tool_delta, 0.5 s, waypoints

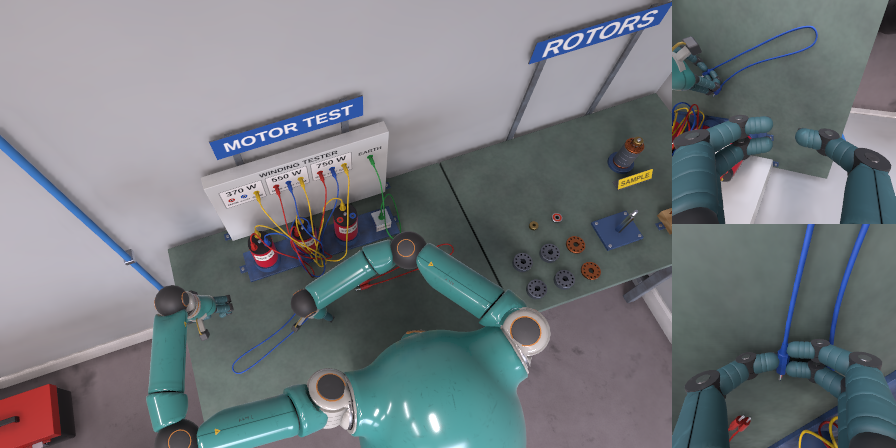R -138 1548 452, 5 97 22, -83 -8 55, 6, tips 0 -13 129, 12 11 129, -12 9 130. L -388 1355 387, 16 98 15, -93 20 -30, 21, tips 0 20 129, 12 -19 130, -12 -19 130. Base. Camera 1548, -5 90 43, 100 5 0

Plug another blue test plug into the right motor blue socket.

R499500497500500500494t500520486i500484491m500482489 L500500500500500500501t500500500i500500500m500500500 B500500500
